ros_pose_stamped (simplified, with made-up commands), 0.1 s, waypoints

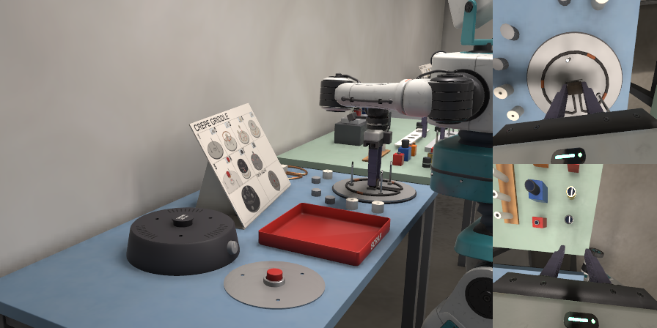R 346 -442 138, 0 0 -100, -99 -15 0, 50. L 390 -105 36, 0 0 -100, 24 -97 0, 35. Base. Camera -369 1374 502, 64 -73 -25, -75 -66 0
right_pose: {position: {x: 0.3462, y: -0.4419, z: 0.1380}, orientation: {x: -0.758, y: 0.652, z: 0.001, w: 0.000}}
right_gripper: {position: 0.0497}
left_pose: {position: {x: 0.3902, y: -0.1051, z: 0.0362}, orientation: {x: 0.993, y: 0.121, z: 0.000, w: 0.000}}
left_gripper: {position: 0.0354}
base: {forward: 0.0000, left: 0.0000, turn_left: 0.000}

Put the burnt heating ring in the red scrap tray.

right_pose: {position: {x: 0.3459, y: -0.4415, z: 0.1380}, orientation: {x: -0.759, y: 0.651, z: 0.000, w: 0.002}}
left_pose: {position: {x: 0.3902, y: -0.1051, z: 0.0364}, orientation: {x: 0.993, y: 0.121, z: 0.002, w: -0.001}}
left_gripper: {position: 0.0004}
base: {forward: 0.0001, left: 0.0001, turn_left: 0.001}
